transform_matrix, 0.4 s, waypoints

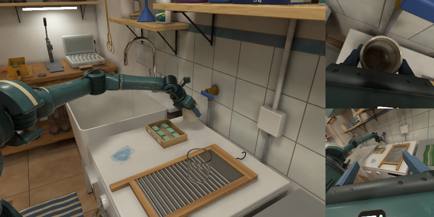R 330 -114 1163, 19 98 -7, 97 -19 -15, 110. L 467 759 934, 39 49 -78, 79 -61 1, 76. Camera 604 -230 1419, -25 87 -43, 96 27 -1
right matrix: 0.163 0.969 0.186 0.330 0.039 -0.195 0.980 -0.114 0.986 -0.152 -0.070 1.163; gripper: 0.110
left matrix: 0.474 0.789 0.391 0.467 0.618 -0.614 0.490 0.759 0.627 0.009 -0.779 0.934; gripper: 0.076

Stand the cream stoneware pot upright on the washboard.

right matrix: 0.163 0.969 0.186 0.330 0.040 -0.194 0.980 -0.114 0.986 -0.153 -0.070 1.163
left matrix: 0.499 0.763 0.410 0.466 0.598 -0.646 0.474 0.735 0.627 0.009 -0.779 0.954; gripper: 0.066
